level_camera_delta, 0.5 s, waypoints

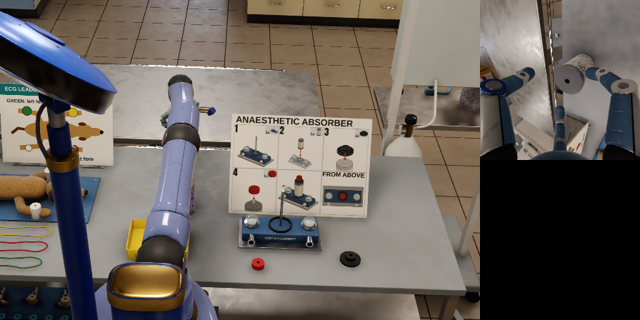R -139 1254 1897, 0 87 49, -54 42 -73, 89, tips 0 -52 147, 46 26 147, -46 27 147. Base. Camera 1391, 2 59 81, 100 -3 0

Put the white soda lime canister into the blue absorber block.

R501547496500500500483t500510500i489493499m511493499 B501500500
